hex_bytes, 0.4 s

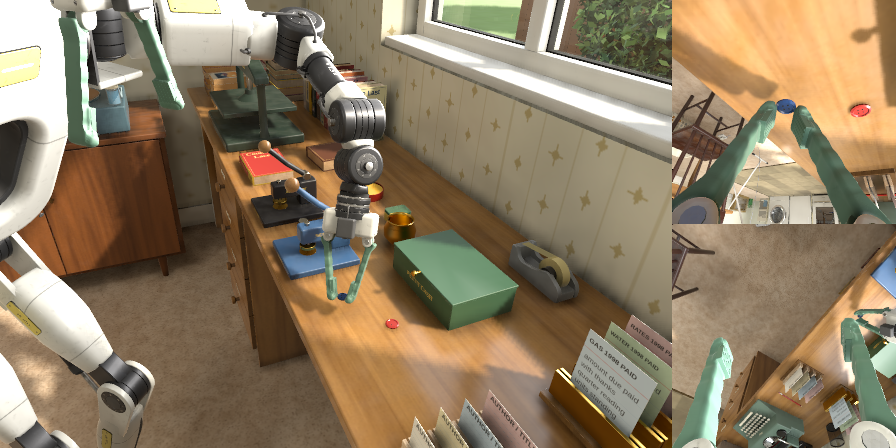R -239 180 544, 0 100 0, 40 0 92, 124. L 13 592 724, -12 91 -39, 96 0 -28, 18. Camera 638, 0 52 86, 100 0 0

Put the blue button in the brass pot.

8008008008008008000007E184456C7DF8017CBE59
